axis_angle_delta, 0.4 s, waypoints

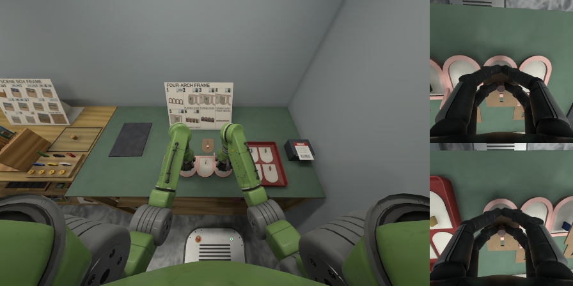R 440 -49 84, -5 7 -100, 1 100 7, 0, tips 18 -6 146, 18 7 146, -18 12 146, -18 -12 147. L 441 152 84, -5 7 -100, 1 100 7, 0, tips 18 6 146, 18 -7 146, -18 -13 146, -18 12 146. Base. Head 0 54. Camera 106 0 759, 58 0 -81, 0 -100 0

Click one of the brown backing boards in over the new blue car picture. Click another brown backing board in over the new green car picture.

right rotation: 0.09 -0.99 0.06 0.1; thumb: 0.0 0.3 -0.1; index: 0.0 -0.4 -0.1; middle: 0.0 -0.6 -0.2; ring: 0.0 0.6 -0.2
left position: 0.1 0.3 -3.7; rotation: -0.08 -0.52 -0.85 3.2; gripper: 0.0; thumb: 0.0 -0.2 -0.1; index: 0.0 0.3 -0.1; middle: 0.0 0.4 -0.2; ring: 0.0 -0.5 -0.2
base: 0.0 0.0 0.0
